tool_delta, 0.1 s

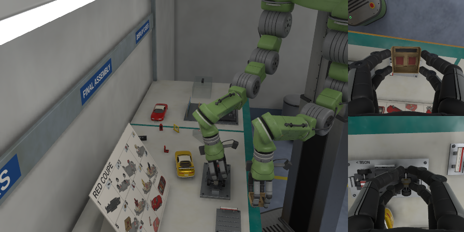R 175 811 1148, 25 97 -4, -14 0 -99, 3, tips 18 -9 147, 18 10 147, -18 13 146, -18 -13 146. L 273 762 960, 0 100 0, -3 0 -100, 54, tips 18 35 147, 18 -35 147, -18 -35 147, -18 35 147. Base. Camera 875, 0 44 90, 100 0 0

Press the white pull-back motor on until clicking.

R500499503500500500497t500505500i500495500m500496500r500505500 L500500500500500500497t500499500i500501500m500501500r500499500
